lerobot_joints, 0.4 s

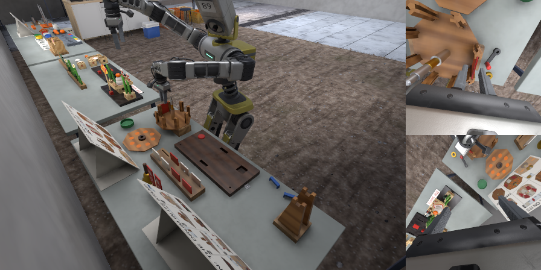R joints 127 26 -104 57 117 -110 52, 510 -210 472, 0 0 -100, 34 94 0, 110. L joints 95 -11 -106 82 97 -73 -74, 350 -132 139, 0 0 -100, 26 -97 0, 26. Torso joints 435. Base. Camera 623 1008 800, -33 -70 -63, -90 43 -1
{"right_j1.pos": 127.2, "right_j2.pos": 25.8, "right_j3.pos": -104.3, "right_j4.pos": 56.6, "right_j5.pos": 117.0, "right_j6.pos": -110.4, "right_j7.pos": 51.6, "right_grip.pos": 100, "left_j1.pos": 94.7, "left_j2.pos": -11.2, "left_j3.pos": -106.5, "left_j4.pos": 82.0, "left_j5.pos": 97.5, "left_j6.pos": -73.4, "left_j7.pos": -73.8, "left_grip.pos": 24, "t1.pos": 434.9, "forward.pos": 0.0, "left.pos": 0.0, "turn_left.pos": 0.0}

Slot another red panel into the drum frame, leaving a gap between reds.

{"right_j1.pos": 127.2, "right_j2.pos": 25.9, "right_j3.pos": -104.3, "right_j4.pos": 56.8, "right_j5.pos": 117.0, "right_j6.pos": -110.2, "right_j7.pos": 51.7, "right_grip.pos": 100, "left_j1.pos": 102.8, "left_j2.pos": 1.9, "left_j3.pos": -102.0, "left_j4.pos": 93.8, "left_j5.pos": 102.4, "left_j6.pos": -77.7, "left_j7.pos": -74.9, "left_grip.pos": 23, "t1.pos": 436.1, "forward.pos": 0.0, "left.pos": 0.0, "turn_left.pos": 0.0}
